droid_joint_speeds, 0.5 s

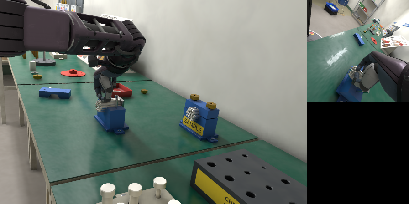R joints 94 60 -99 80 128 -72 -77, 500 -263 72, 3 0 -100, 3 100 0, 0, tips 14 29 91, 16 45 91, 5 37 58, -8 34 52, -18 33 47. Torso joints 553. Base. Camera 201 -871 312, 58 75 -32, 81 -58 11

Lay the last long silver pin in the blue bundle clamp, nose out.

[0.16, 0.05, -0.08, 0.26, -0.06, 0.12, 0.28, 0.88, 0.000, -0.006, 0.000, -0.002, 0.019, 0.002, 0.000, 0.000, 0.009, 0.000, 0.000, 0.007, 0.000, 0.000, 0.002, 0.001, 0.000, 0.000, 0.000]
